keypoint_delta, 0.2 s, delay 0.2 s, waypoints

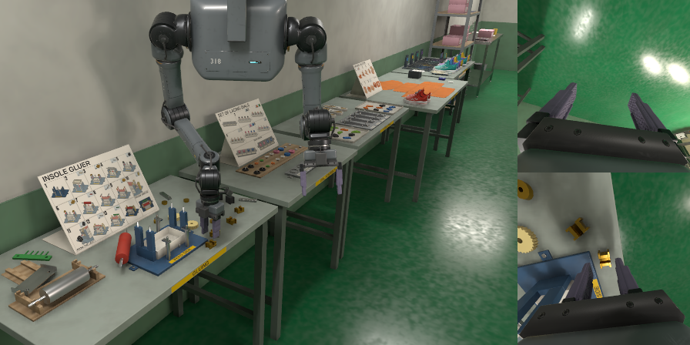R -157 848 1477, -1 100 0, 83 1 -56, 42. L 202 580 1268, 7 94 -35, 99 -9 -5, 94. Base. Camera 908, 1 38 92, 100 -2 0

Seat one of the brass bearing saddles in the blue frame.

R499532498503501501501499499 L500500499501500502500500502 B500500500
